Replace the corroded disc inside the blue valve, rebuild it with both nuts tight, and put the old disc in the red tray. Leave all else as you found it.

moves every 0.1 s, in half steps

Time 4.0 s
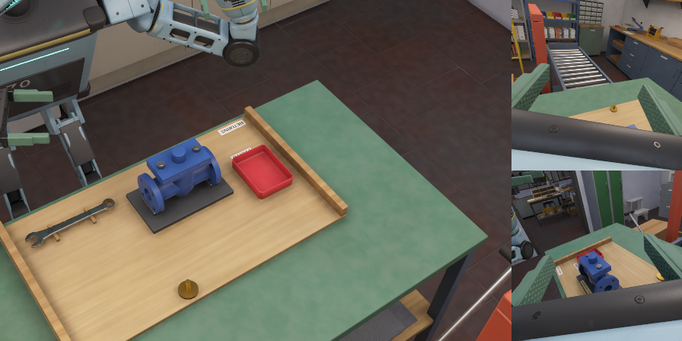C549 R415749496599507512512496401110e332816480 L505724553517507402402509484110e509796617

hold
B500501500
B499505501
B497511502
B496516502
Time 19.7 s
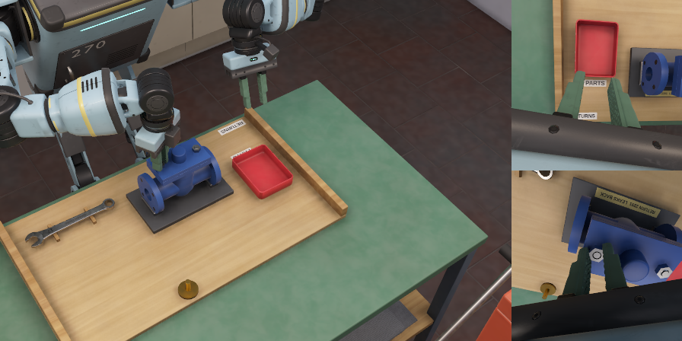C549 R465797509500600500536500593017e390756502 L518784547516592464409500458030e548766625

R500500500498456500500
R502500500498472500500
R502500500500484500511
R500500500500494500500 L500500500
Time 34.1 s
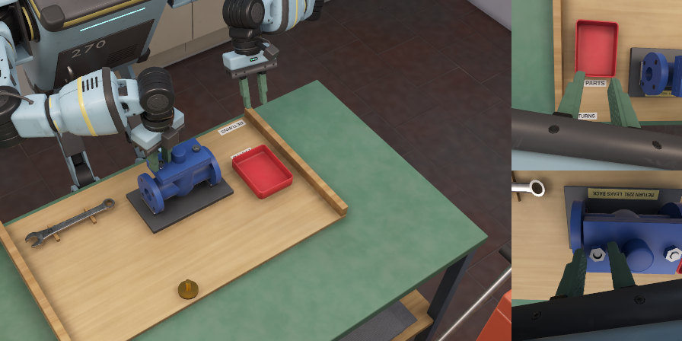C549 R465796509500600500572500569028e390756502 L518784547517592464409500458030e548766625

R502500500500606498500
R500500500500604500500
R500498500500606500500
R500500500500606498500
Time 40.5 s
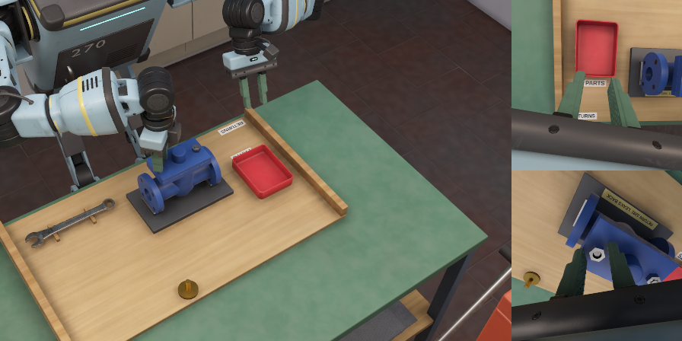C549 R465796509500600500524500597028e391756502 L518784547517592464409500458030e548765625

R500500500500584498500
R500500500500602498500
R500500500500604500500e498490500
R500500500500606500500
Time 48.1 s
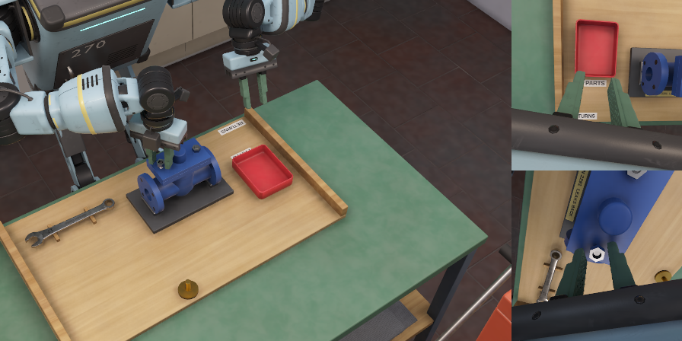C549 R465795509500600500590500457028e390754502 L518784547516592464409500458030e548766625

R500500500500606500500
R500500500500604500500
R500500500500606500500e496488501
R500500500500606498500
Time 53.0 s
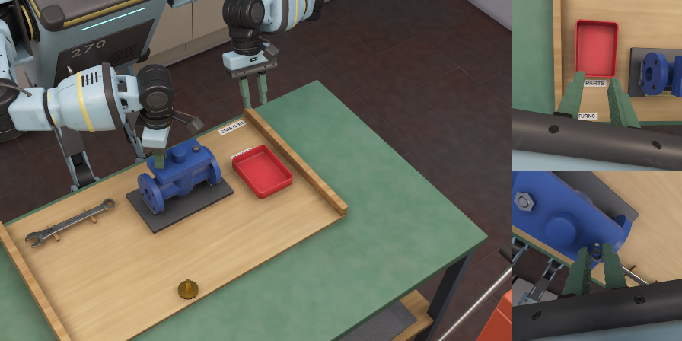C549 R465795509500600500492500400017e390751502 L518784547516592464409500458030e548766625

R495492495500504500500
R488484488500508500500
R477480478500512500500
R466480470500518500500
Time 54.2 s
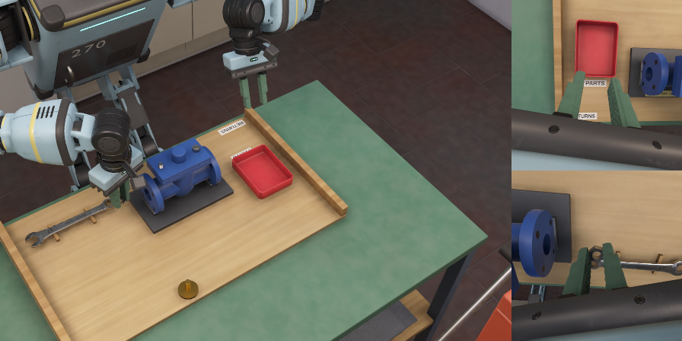C549 R444809490500600500437500422017e369758498 L518784547516592464409500458030e548766625

R473578477500532498500
R477574478500530500500
R482566483500524500500
R486556488498516500500
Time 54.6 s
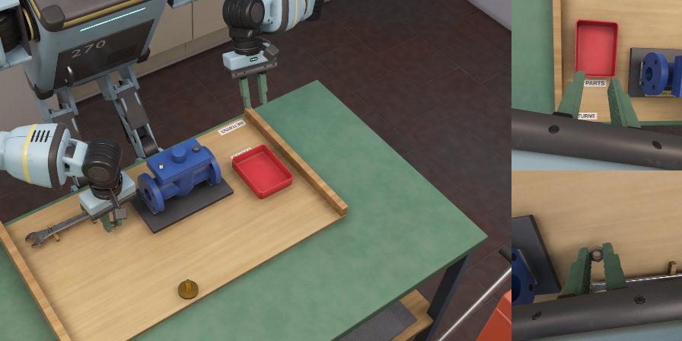C549 R439825485500600500422500437017e364765498 L518784547516592464409500458030e548766625

R490544492498510500500
R497532496500506500500
R500520498
R500512500
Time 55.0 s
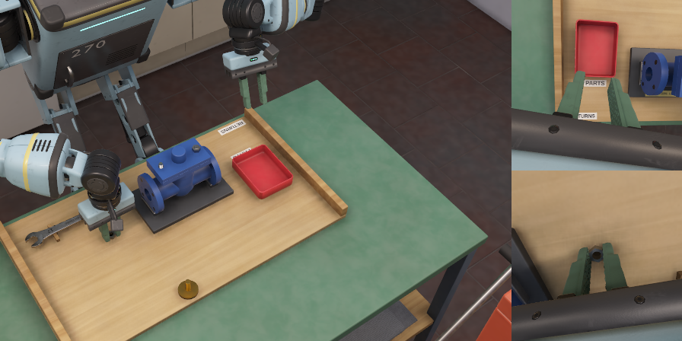C549 R438831485500600500420500440017e363769498 L518784547516592464409500458030e548766625

hold
hold
R500500500
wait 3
R500500500500500500514 L486502490505498503500e495486485
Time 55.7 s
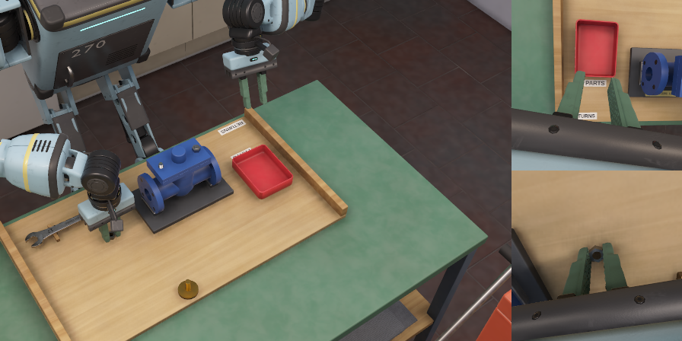C549 R438831484500600500420500440017e363769498 L518784547516592464409500458030e548766625

R500498500 L472504479509496504500e487472466
R500492500 L461504469511494506500e481460455
R500482502 L452504462514492508500e473462442
R496468503498500498500 L443506456516490511500e462464430
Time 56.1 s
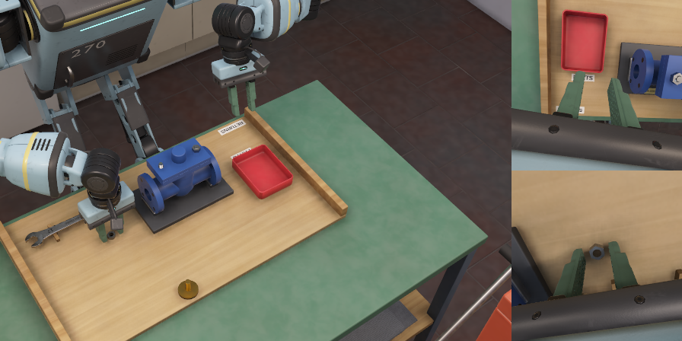C549 R438829485500600500420500440031e363768498 L510785541513595473411500454030e544758615

R494454501493500495525 L436506451519490513500e453466423
R490442500491502494500 L433506448520490510500e444470421
R487430498488504492500 L433506450520490510500e442468430
R484420501486504488500 L440506454516490511500e443476438
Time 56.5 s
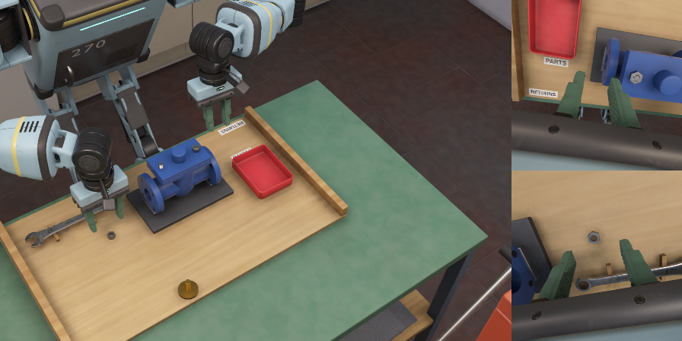C549 R436817485505600493419499441056e358762498 L495786530506599490415500447030e532751598

R480414502483502487500 L450504461514492510500
R480412502481502485500 L458504469512494508500
R480412502481504485500 L467502476509496504500
R480422502483504487500 L481502485505498503500
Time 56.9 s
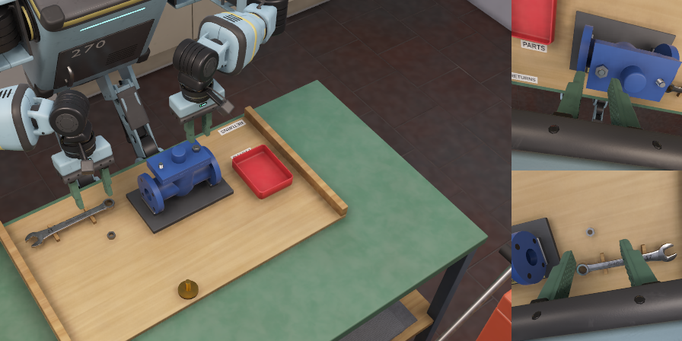C549 R432797485515596478418500443056e348756500 L485787523501600500418500443030e521750588

R484432501486504488500
R488444500486502492500
R490456500489502494500
R494476501
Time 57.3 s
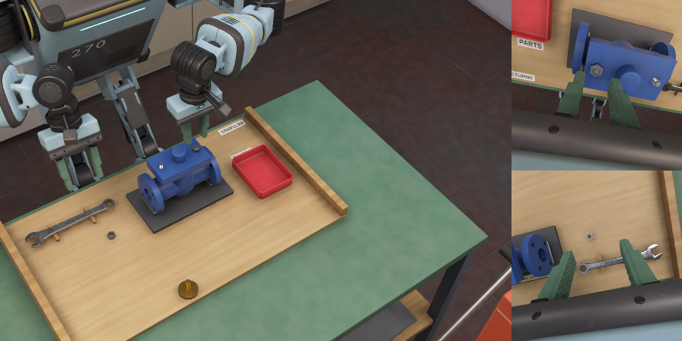C549 R429784486521592468417500445056e343752502 L484787522500600500418500443030e520750588

hold
hold
hold
hold
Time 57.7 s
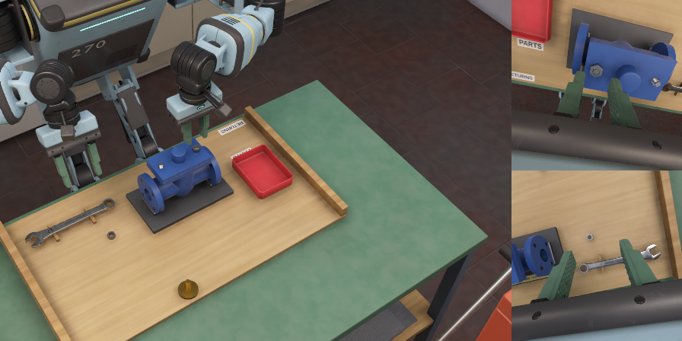C549 R429783486521592468416500445056e343752502 L484787522500600500418500443030e520750588

L500508500500498500500
L502516500
L502524500
L500526500
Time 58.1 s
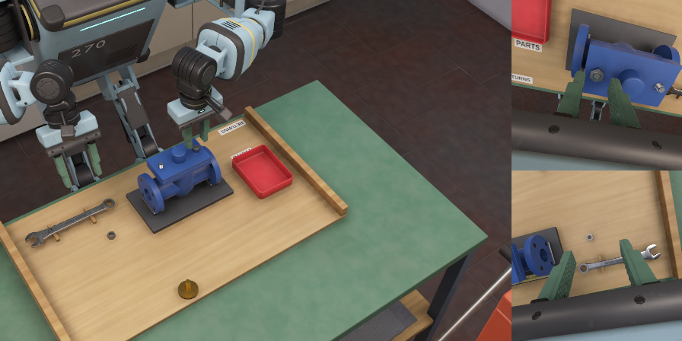C549 R429783486521592468416500445056e343752502 L484791522500600500419500442030e521752588

L500524500
L500520500
L500516500
L500512500
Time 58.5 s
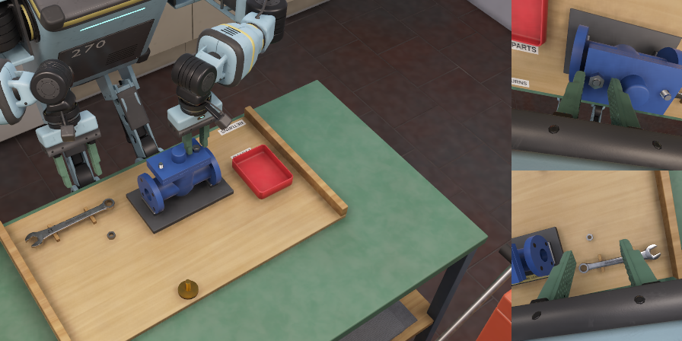C549 R429783486521592468416500445056e343752502 L484795522500600500419500442030e522754588

hold
hold
hold
L500500500500500500470
hold
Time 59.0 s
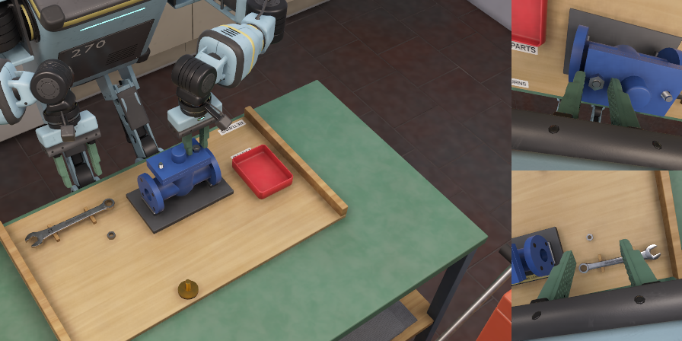C549 R429783486521592468416500445056e343752502 L484796522500600500419500442023e522755588

hold
hold
L500500500500478500500
L500500500500442500500
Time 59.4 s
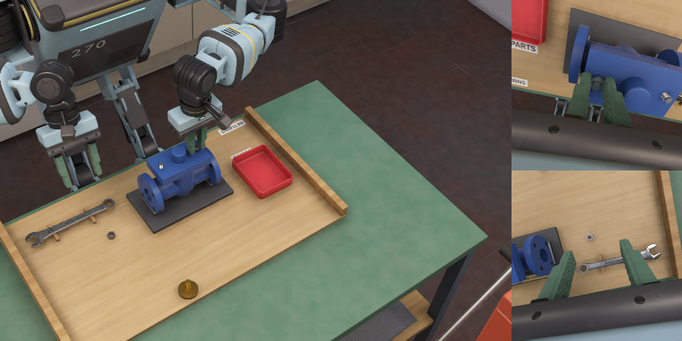C549 R429783486521592468416500445056e343752502 L485796522500600500422500437016e522755588

L500500500498416500500
L500500500498408498500
L500500500500406498500
L500500500500408500500
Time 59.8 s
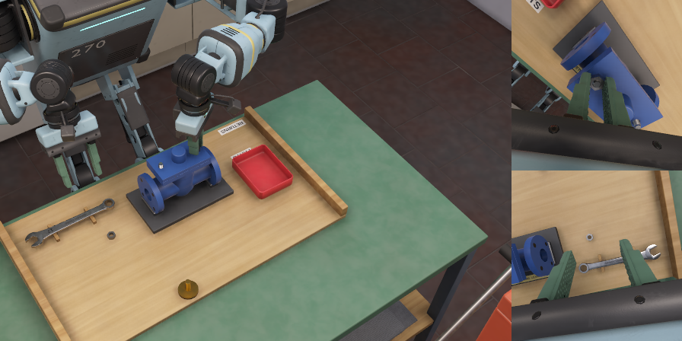C549 R429783486521592468416500445056e343752502 L484796522500600500470500405016e522754588

L500500500500408500500
L500500500500410500500
L500500500498420500500
L500500500498438500500
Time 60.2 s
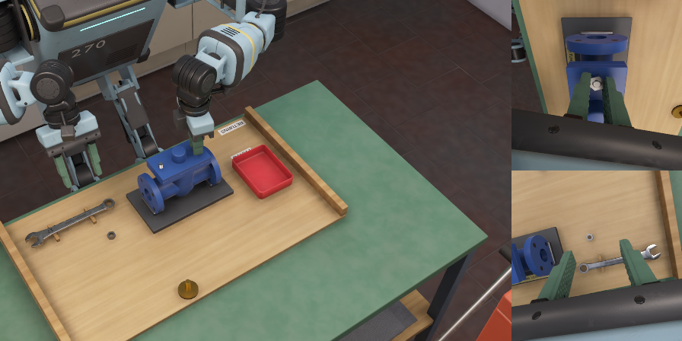C549 R429783486521592468416500445056e343752502 L484796522500600500538500407016e522753588

L500500500500456500500
L500500500500472500500
L500500500500484500511
hold
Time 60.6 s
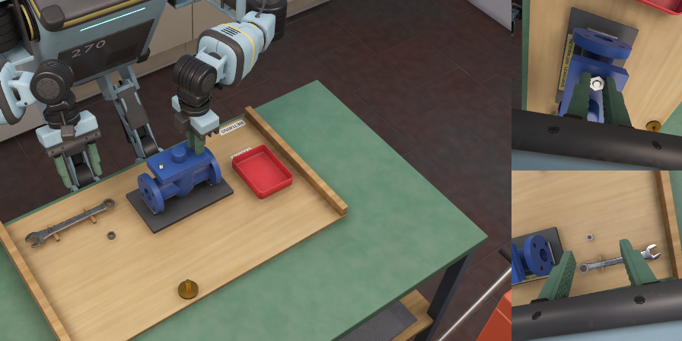C549 R429783486521592468416500445056e343752502 L484796522500600500564500423023e522753588

hold
hold
L500500500500524500500
L500500500500566500500
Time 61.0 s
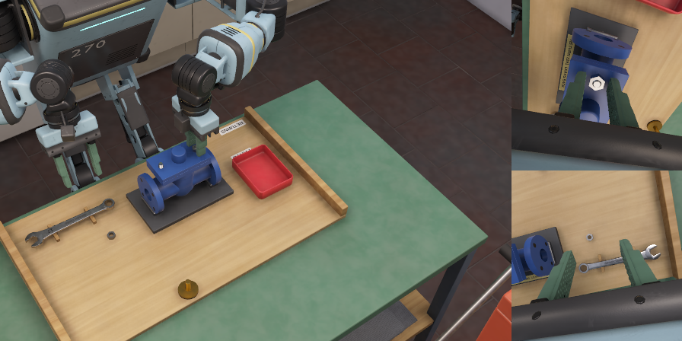C549 R429783486521592468416500445056e343752502 L484796522500600500559500419027e522753588

L500500500500596500500
L500500500502604500500
L500500500502604500500
L500500500500604500500
